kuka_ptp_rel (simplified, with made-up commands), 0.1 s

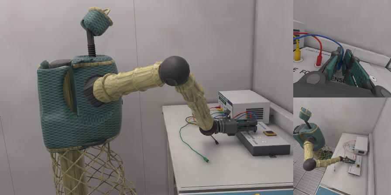R joints 120 51 23 116 -20 72 139, 832 -405 945, 99 -16 0, -16 -99 0, 11. Torso joints 597. Base. Camera 111 -1640 1441, 14 96 -24, 99 -16 -5

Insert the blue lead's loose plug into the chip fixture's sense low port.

PTP_REL {A1 -0.24, A2 -0.03, A3 0.03, A4 -0.09, A5 -0.13, A6 0.09, A7 0.11}
GRIP(0.0)
